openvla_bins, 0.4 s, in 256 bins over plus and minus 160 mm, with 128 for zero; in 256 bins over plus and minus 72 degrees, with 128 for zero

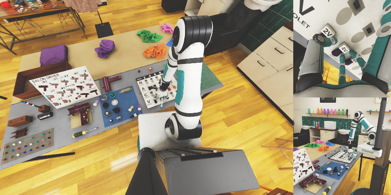R 133 -7 946, -1 44 90, 95 -27 14, 47, tips 0 -34 146, 112 -37 129, 17 26 147, -17 25 146, -112 -37 129. Base. Camera 1688, 0 -43 -90

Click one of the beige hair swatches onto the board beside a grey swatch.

127 127 125 128 128 128 69 128 129 128 128 128 128 128 128 128 128 128 128 128 128 128 128 128 128
